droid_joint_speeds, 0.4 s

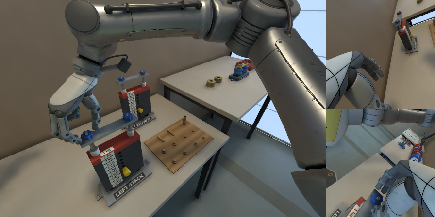R joints 112 35 -75 104 141 -60 -46, 432 134 309, 0 0 -100, -65 76 0, 35, tips 14 25 134, 26 76 135, 7 76 135, -11 43 71. L joints 100 106 -76 119 110 -65 12, 535 419 372, -1 0 -100, -91 42 0, 62, tips 12 -12 134, 26 -90 135, 7 -90 135, -11 -43 71. Torso joints 616. Base. Head -11 36. Camera 141 -13 571, 79 -16 -59, -19 -98 0

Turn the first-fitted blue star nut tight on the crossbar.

[-0.02, -0.01, -0.01, 0.01, -0.02, 0.02, 0.00, 0.71, 0.002, 0.011, -0.001, 0.000, -0.008, -0.001, 0.001, -0.008, 0.000, 0.000, 0.000, 0.000, 0.00, 0.00, 0.00, 0.00, 0.00, 0.00, 0.00, 0.41, 0.000, 0.000, 0.000, 0.000, 0.000, 0.000, 0.000, 0.000, 0.000, 0.000, 0.000, 0.000, 0.000, 0.000, 0.000, 0.000, 0.00, 0.00]
